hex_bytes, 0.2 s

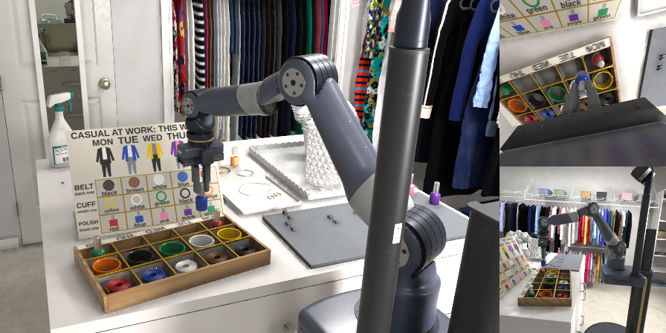R -111 521 1258, 2 100 0, 86 -1 51, 16. Base. Camera 1592, 1 34 94, 100 -3 0

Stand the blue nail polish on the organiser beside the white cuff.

8676D99287FA80C7E6FFF800800800
